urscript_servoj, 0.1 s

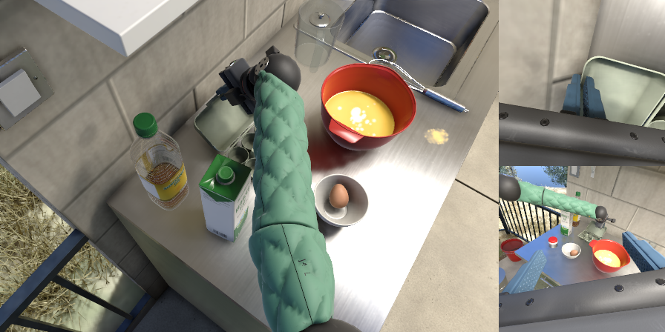R joints 42 21 -16 115 -98 75 -43, 764 -50 1359, 26 93 -26, 92 -16 36, 110. L joints 72 32 -77 43 -142 58 -22, 1138 535 1001, 51 44 -74, -54 -51 -67, 6. Torso joints 840. Camera 565 592 1677, 48 -11 -87, -16 -99 4
servoj([0.7271, 0.3665, -0.2750, 2.0026, -1.7126, 1.3023, -0.7461]) # right
rq_move(0) # right
servoj([1.2572, 0.5512, -1.3375, 0.7479, -2.4774, 1.0089, -0.3898]) # left
rq_move(240) # left
set_torso([0.840])

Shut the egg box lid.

servoj([1.2599, 0.5635, -1.3387, 0.7782, -2.4808, 1.0270, -0.3782]) # left
